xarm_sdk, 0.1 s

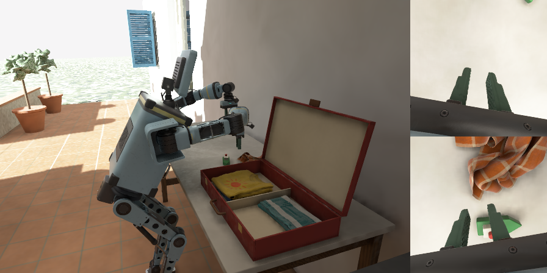R 561 27 896, 1 -1 -100, -22 -97 1, 29. L 585 234 1032, 1 0 -100, -100 0 -1, 26. Base. Camera -127 -1388 1480, 30 90 -31, 95 -32 -3
right.set_servo_cartesian([560.8, 27.2, 895.5, 179.7, -0.9, -13.0])
right.set_gripper_position(225)
left.set_servo_cartesian([585.2, 234.1, 1032.5, -179.6, -0.3, -90.1])
left.set_gripper_position(201)
base.move(0.0, 0.0, 0.0)

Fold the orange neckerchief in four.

right.set_servo_cartesian([561.7, 29.0, 890.5, 179.7, -0.9, -15.5])
left.set_servo_cartesian([587.0, 237.7, 1031.4, -179.6, -0.2, -90.0])
base.move(0.0, -0.1, 0.0)
